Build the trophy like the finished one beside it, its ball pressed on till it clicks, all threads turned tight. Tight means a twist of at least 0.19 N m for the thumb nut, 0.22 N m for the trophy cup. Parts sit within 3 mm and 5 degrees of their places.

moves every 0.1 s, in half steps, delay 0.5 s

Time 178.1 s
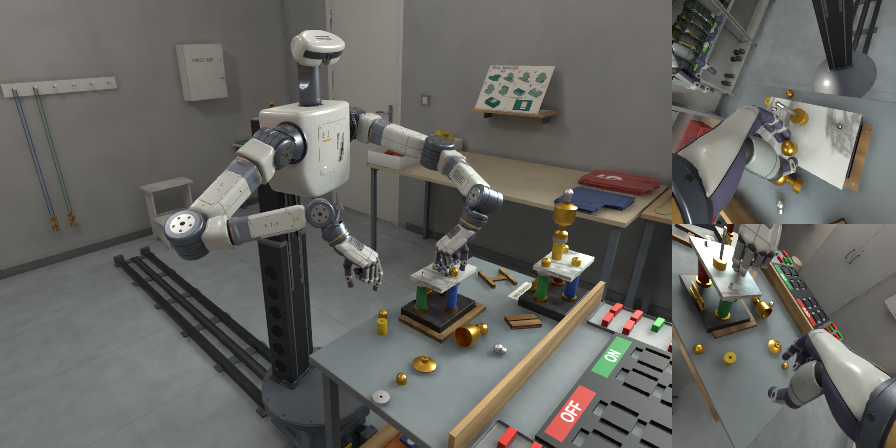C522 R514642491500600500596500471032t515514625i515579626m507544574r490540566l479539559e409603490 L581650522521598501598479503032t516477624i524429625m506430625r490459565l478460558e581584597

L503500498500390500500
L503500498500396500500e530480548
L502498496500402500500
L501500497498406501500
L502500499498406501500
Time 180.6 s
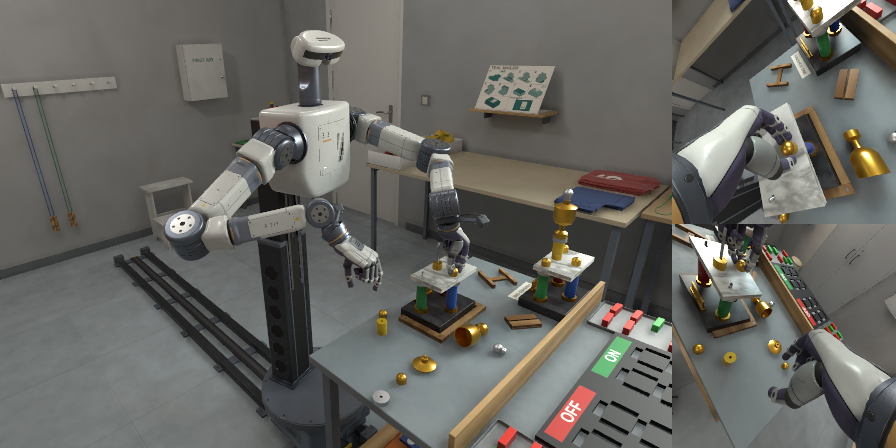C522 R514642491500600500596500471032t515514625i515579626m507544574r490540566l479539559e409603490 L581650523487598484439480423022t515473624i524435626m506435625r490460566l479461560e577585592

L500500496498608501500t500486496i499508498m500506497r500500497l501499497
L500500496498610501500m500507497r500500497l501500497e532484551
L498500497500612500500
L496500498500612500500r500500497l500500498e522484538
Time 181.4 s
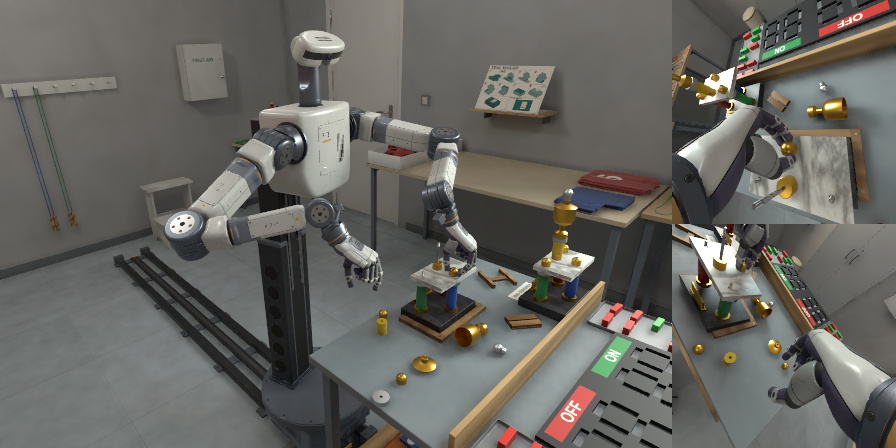C522 R514642491500600500596500471032t515514625i515579626m507544574r490540566l479539559e409603490 L581650522480598506406479528018t515471624i524438625m506437625r490460563l479460556e589578607

L498500501500592500500
L498498501500590500500
L497500502500594500500r500499499l500499499
L498500504501596502500
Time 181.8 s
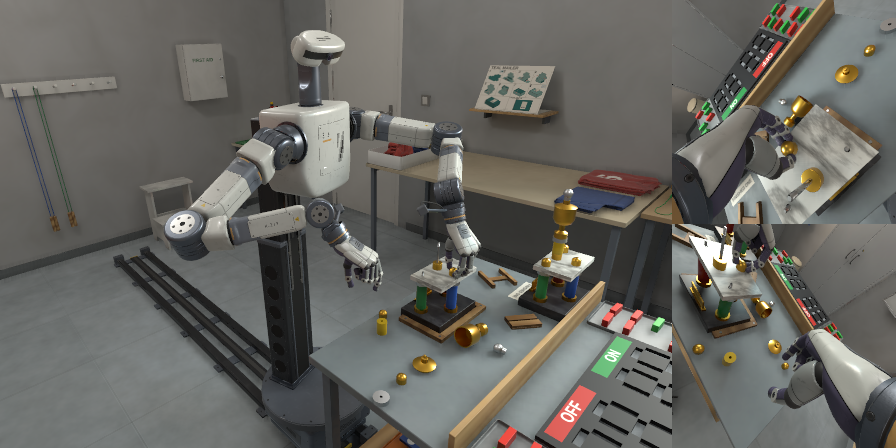C522 R514642491500600500596500471032t515514625i515579626m507544574r490540566l479539559e409603490 L581650522492598520463479591018t515471624i524438625m507437625r491460559l479460553e592575614

L498500504501600502500e475518461
L498500504500608500500t499488497r500498499l500499500
L499500505500610500500
L499500505500606500500t499490498i498507498m500505498
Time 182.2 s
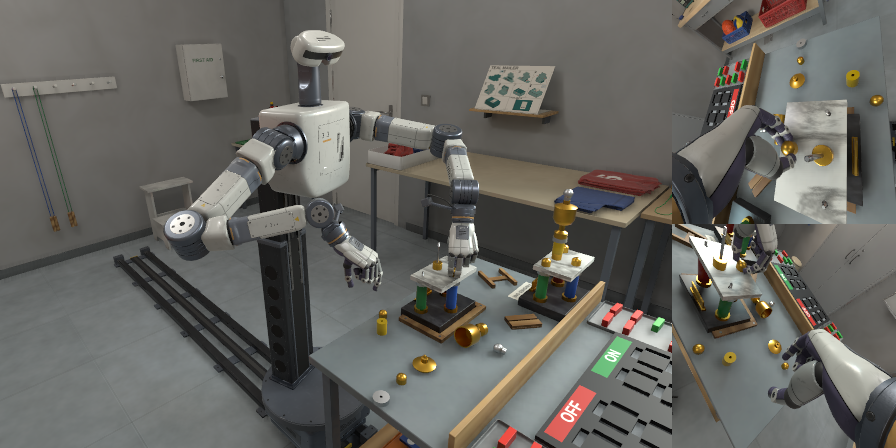C522 R514642491500600500596500471032t515514625i515579626m507544574r490540566l479539559e409603490 L581650522506598520527479594018t516471624i524438626m507437625r490459557l479459552e592578614

L500500504500570500500t499496499i499503499m500502499r500501500e473490453
L502500503502530499500t499501500i500499500m500499500l500501500
Lt499503500i501497500m500496500
Lt499505500i500496500m500494500
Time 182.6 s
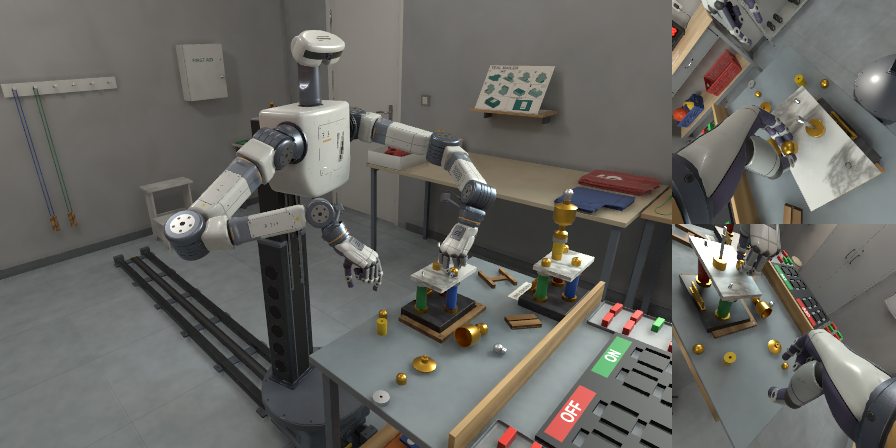C522 R514642491500600500596500471032t515514625i515579626m507544574r490540566l479539559e409603490 L581650522518598511583479551018t516471624i524437626m507438625r490458556l478459551e587583606

Lt499506500i500493500m500492500r500501504l501501503
L500500500t499503500i499495500m500493500
Lt499501500m500497500r500501507l501502504
Ll500501504
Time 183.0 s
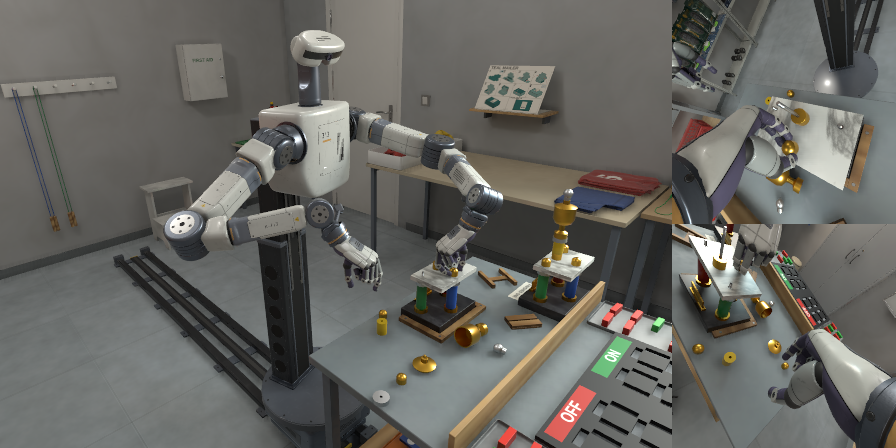C522 R514642491500600500596500471032t515514625i515579626m507544574r490540566l479539559e409603490 L580650522521598501598479503020t517471624i524436626m506437625r490458556l478458551e581582597

L500500500499496503500m500502500r500500504
L503498498497468518500r500500502l500500503
L508498498492434534500r500500502
L510500501485414543500
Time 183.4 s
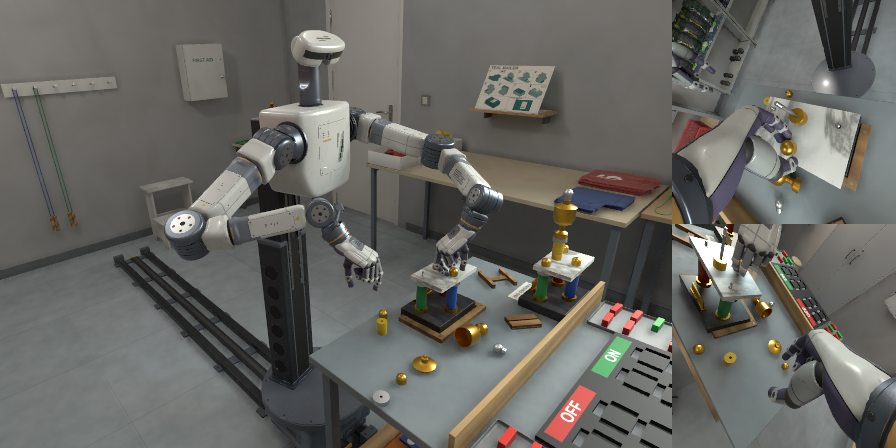C522 R514642491500600500596500471032t515514625i515579626m507544574r490540566l479539559e409603490 L581650523521598501598479503032t516477624i524430626m506429625r490459559l478460553e581582597

L509502504481408539500l501500502
L506502506484406525500r500500501e542528619
L499500503492408509500t500498500i500503499m500502500
L494498501497422502500t500493499i500505499m500503499r499500500l500500499e531470570
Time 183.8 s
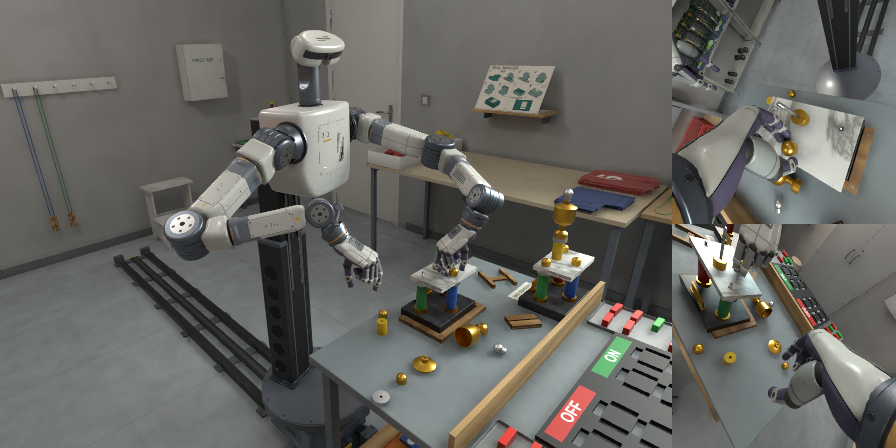C522 R514642491500600500596500471032t515514625i515579626m507544574r490540566l479539559e409603490 L581650522516599502598484512032t515477624i524429626m506430625r490460564l478461557e582583598

L493500500498436501500t500499500i500503500m500502500l499500500
L497504499500444500500t500491498i500504499m500504499r500500499l500500499e518446520
L497504499500464500500t501482495i499509498m500509498r500500497l500500498
Lt503469488i498515495m499514494l501499497
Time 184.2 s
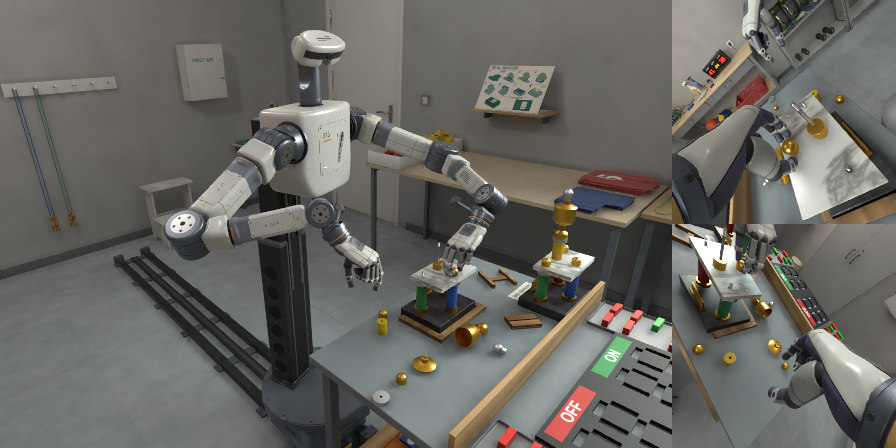C522 R514642491500600500596500471032t515514625i515579626m507544574r490540566l479539559e409603490 L582650522493600494576509564032t515477624i524429626m506430625r490460565l479461559e590592619

Lt504466485i498516494m499514493r500500497
L498500497t505466485i498518494m499514494r500500497l501499498
L500498496501516502500l501500498
L500498496501538502500t507468486i497518494r500500497l500500498e487546494
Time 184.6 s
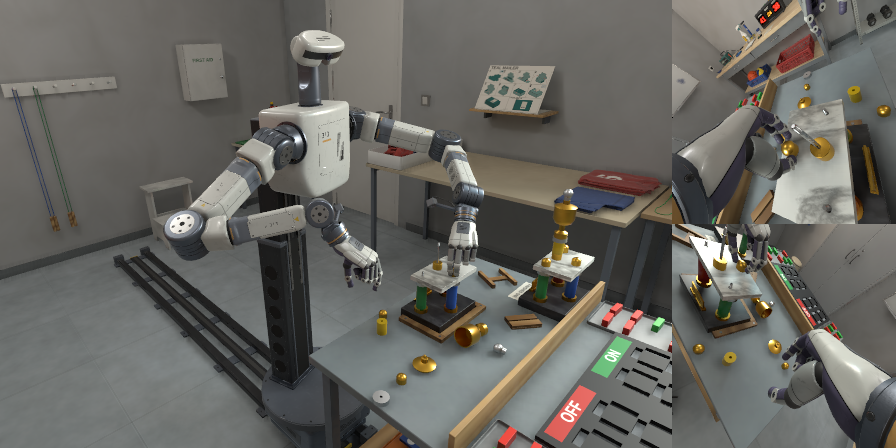C522 R514642491500600500596500471032t515514625i515579626m507544574r490540566l479539559e409603490 L581650522496599489532512594026t515473624i524433625m506432625r490460566l478461559e596584629

L497498495498552501500i496519493l500500498
L496500498498562501500t505468485m501510496r500499497l500500498
L494500497498570501500
L494500497499574503500t500469485i498521492m501508496r500499498l500499498
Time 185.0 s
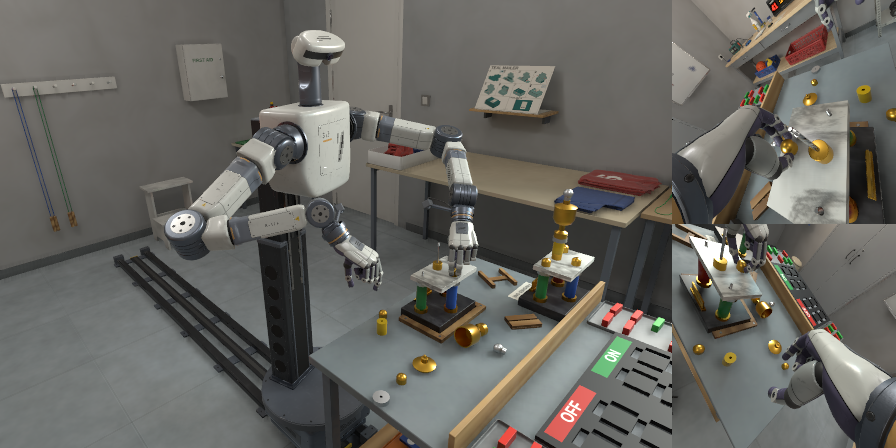C522 R514642491500600500596500471032t515514625i515579626m507544574r490540566l479539559e409603490 L581651523498599488522512597016t513468623i524436624m505438623r490460562l479460556e596582629

L493498500499576503500
L491498500499576503500t496469486m500507497r500499498
L492498502499572503500
L491498505499556503500
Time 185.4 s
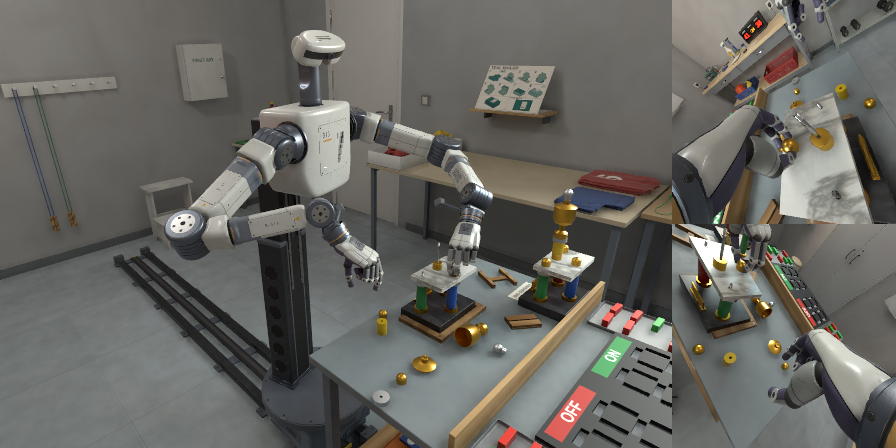C522 R514642491500600500596500471032t515514625i515579626m507544574r490540566l479539559e409603490 L582651523494599490552511584014t519467623i523435625m505442622r490460559l479460554e593590626

L492498507501540502500t495470485m500506497r499498499l500499499
L494498506501532502500
L495500507499530503500
L495498507499530503500t494470485i496522491
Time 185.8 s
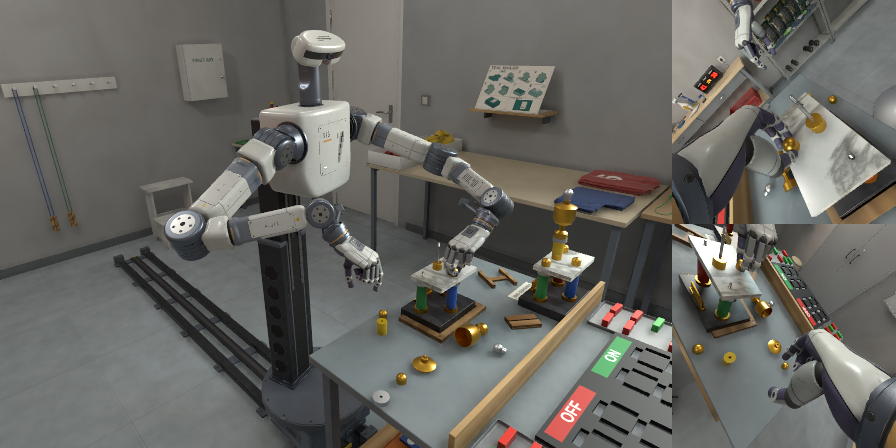C522 R514642491500600500596500471032t515514625i515579626m507544574r490540566l479539559e409603490 L582651522490599494587512547013t521467623i524434625m506442622r490459557l478459552e586592608

L493498508501522502500
L492498509501512502500t492471486i497524491
hold
Lm501504498
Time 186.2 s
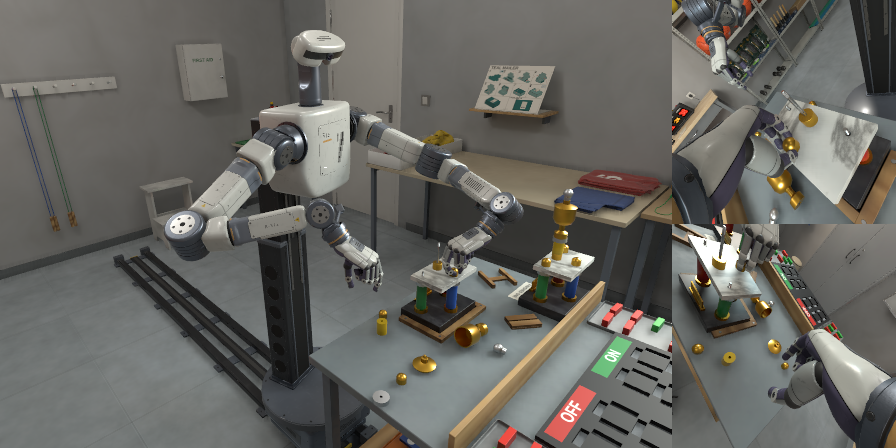C522 R514642491500600500596500471032t515514625i515579626m507544574r490540566l479539559e409603490 L582651521488599498598512519013t521466623i524434625m505443622r490457556l478458551e576589593

hold
Lt492470486
hold
hold
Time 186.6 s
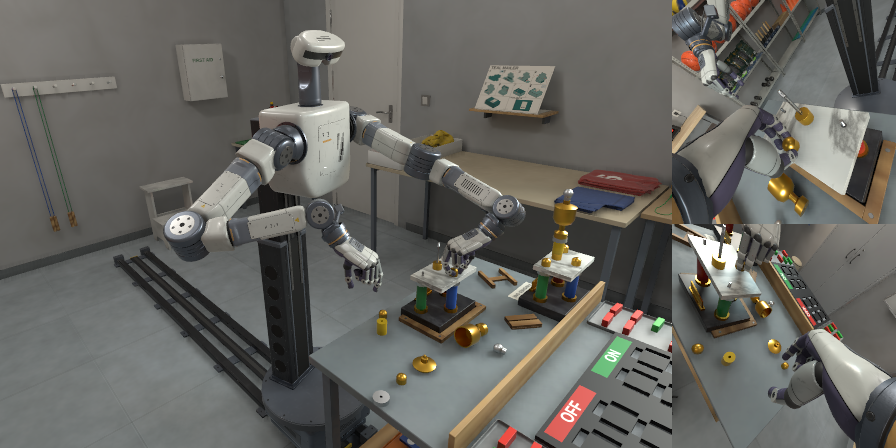C522 R514642491500600501596500471032t515514625i515579626m507544574r490540566l479539559e409603490 L582651521489599499599511506012t521466623i522433625m505444622r489457556l478458551e566586582

Lt493474489i498520493m500504499
Lt497489496i499509497m500502499
Lt500501500i500499500m500499500
L497498506t500503500i500497500m500497500e507500508
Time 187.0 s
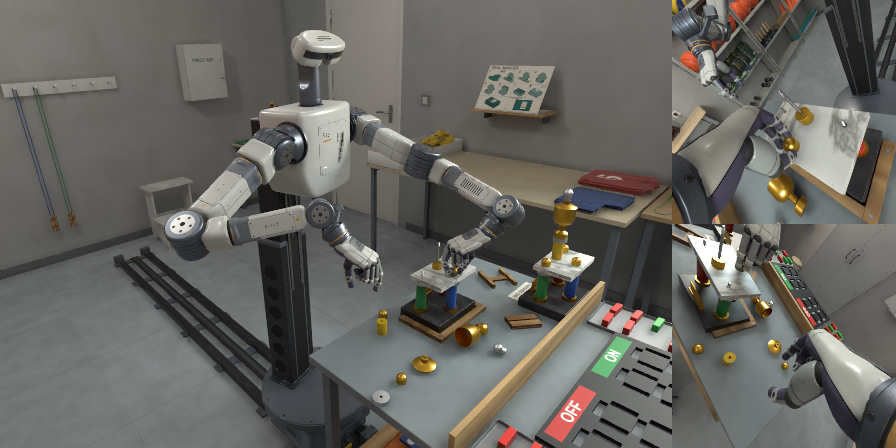C522 R514642491500600500596500471032t515514625i515579626m507544574r490540566l479539559e409603490 L582651521489599499599511506013t519466623i523433625m505443622r489457556l478458551e566586582

L499498505499494503500t500504500i500496500m500495500e543512540
L499498505499482503500t498508500i500495500m501490501r500502504l501502502e568516567
L499496505498476504500t497508501i500497500m501489502r500501504l500501502
L496498505499476503500t498505501i500501500r500502507l500501504
L496496500499476503500m501497502r500500504l500501503
